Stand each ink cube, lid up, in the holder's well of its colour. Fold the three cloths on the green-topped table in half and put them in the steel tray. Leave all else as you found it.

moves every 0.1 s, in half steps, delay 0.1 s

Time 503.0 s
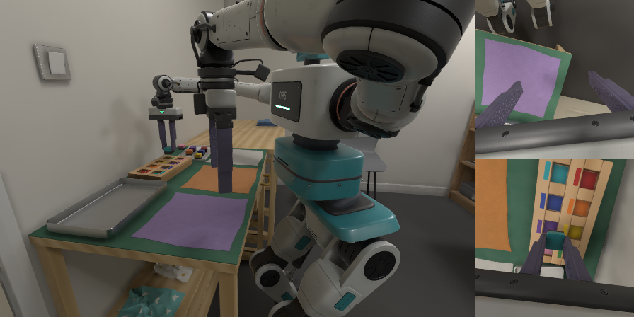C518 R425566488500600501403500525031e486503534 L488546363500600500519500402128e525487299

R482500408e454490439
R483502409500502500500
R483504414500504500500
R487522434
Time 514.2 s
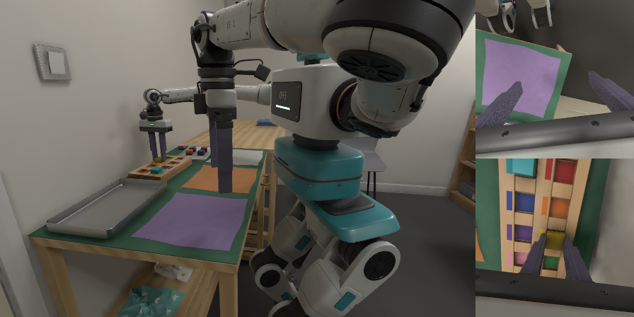C518 R413579493500600500404500529031e479507527 L488546363500600500519500402128e525487299

hold
R500500500500500500517
hold
hold
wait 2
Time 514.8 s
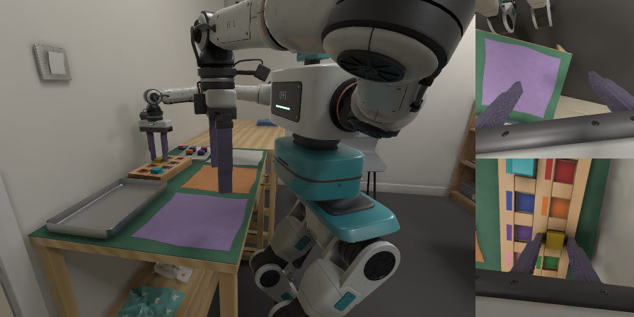C518 R413579493500600500404500529048e479507527 L488546363500600500519500402128e525487299

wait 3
R500494500
R500484500
R500468500
R502458504
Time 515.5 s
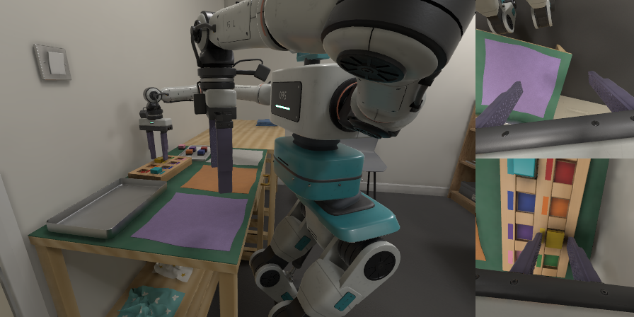C518 R413577493500600500404500529048e479507527 L488546363500600500519500402128e525487299

R509456522500498500500e513480514
R518464542500494500500e525482528
R526480561500492500500
R532496573500490500500
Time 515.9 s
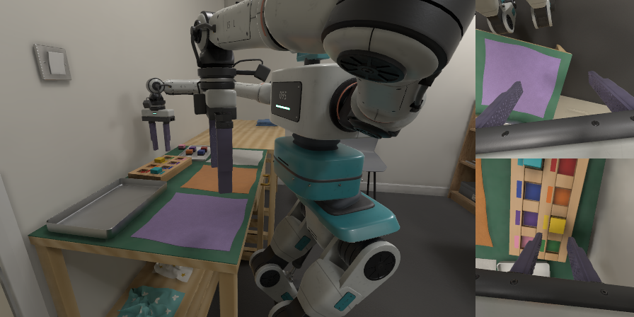C518 R415568499500600500403500526048e483503530 L488546363500600500519500402128e525487299

R534504579499490498500
R534504579499490498500
R534504579502490499500
R534504579502490499500
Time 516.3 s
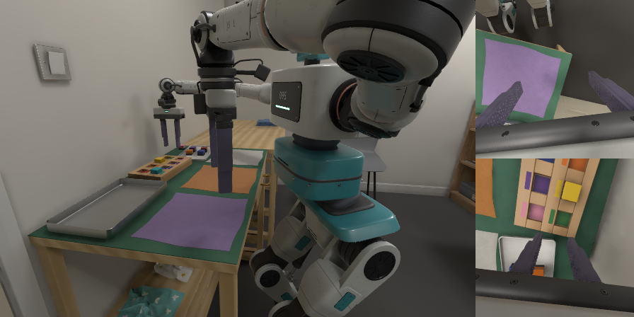C518 R423569516500600499402500519048e492505540 L488546363500600500519500402128e525487299

R534504579500490500500
R534504579500490500500
R534506579500488500500
R532514573502490499500
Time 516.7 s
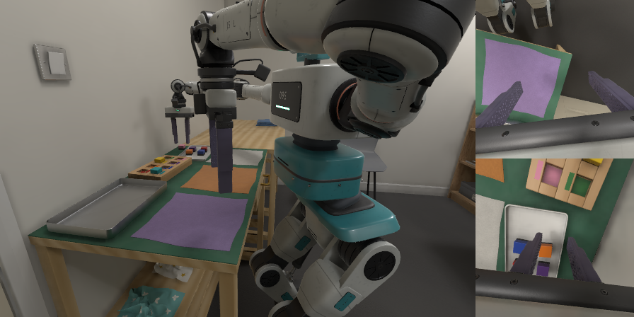C518 R430569533500600500401500511048e503507547 L488546363500600500519500402128e525487299

R525534557502494499500
R515552535500496500500
R507556517
R502550504
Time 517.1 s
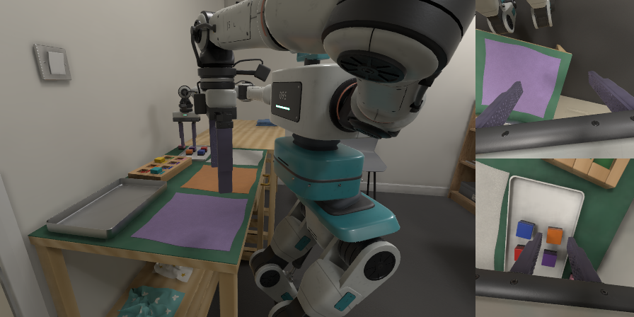C518 R435578544500600500400500506048e510509551 L488546363500600500519500402128e525487299

R499534498
R499520498
R500510500
hold
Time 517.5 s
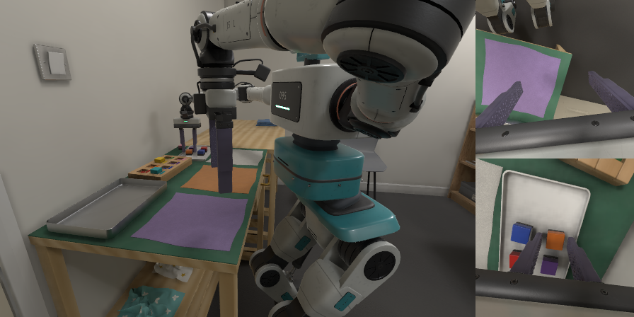C518 R435584544500600500400500506048e510511551 L488546363500600500519500402128e525487299

R500500500
R500500500500500500495
hold
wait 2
R500500500500500500495
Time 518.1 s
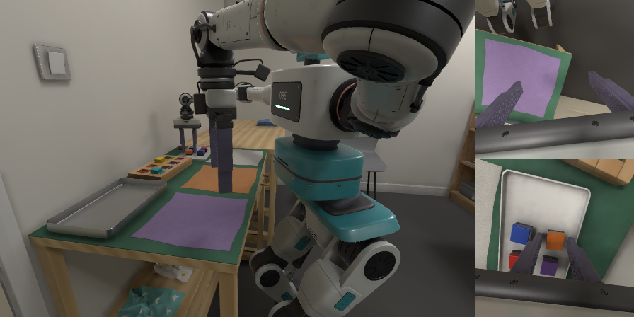C518 R435585544500600500400500506043e510511551 L488546363500600500519500402128e525487299

hold
R500500500500500500495
hold
R500498500500500500495
